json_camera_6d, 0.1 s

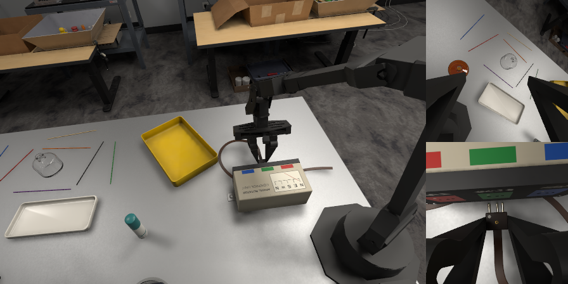R 140 48 647, 10 89 45, -99 12 -2, 21. L -637 33 372, 5 8 100, 75 -66 1, 66. Camera 568, -7 -67 -74
{"right": {"position": [0.140, 0.048, 0.647], "rotation": [0.070, 0.447, -0.892, -0.993, 0.119, -0.018], "gripper": 0.021}, "left": {"position": [-0.637, 0.033, 0.372], "rotation": [-0.655, -0.750, 0.095, 0.754, -0.657, 0.011], "gripper": 0.066}}

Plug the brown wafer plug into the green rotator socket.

{"right": {"position": [0.140, 0.051, 0.646], "rotation": [0.071, 0.450, -0.890, -0.993, 0.120, -0.018], "gripper": 0.011}, "left": {"position": [-0.637, 0.033, 0.372], "rotation": [-0.655, -0.750, 0.095, 0.754, -0.657, 0.010], "gripper": 0.066}}
